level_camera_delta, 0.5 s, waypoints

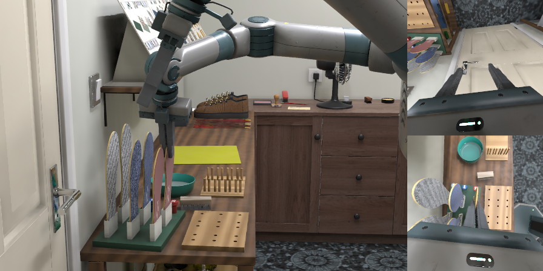R -98 411 1610, 1 92 39, 98 8 -21, 4. L -110 189 1192, -42 90 6, -4 4 -100, 81. Base. Camera 1446, 0 22 98, 100 1 0

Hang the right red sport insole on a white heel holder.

R500512500500500500496 L500500500 B500500500
